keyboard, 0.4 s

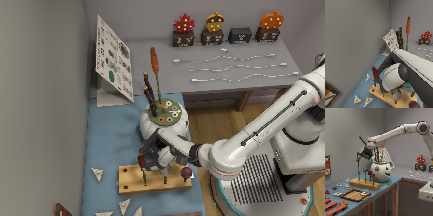R -40 778 349, -65 74 -19, -29 -1 96, 6, tips 21 45 176, 23 82 178, 9 62 92, -14 58 81, -31 59 73. Base. Camera 1057, 2 81 59, 100 -3 0

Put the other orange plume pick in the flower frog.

> r3 x6 middle 0 1 -1 ring 0 3 -1
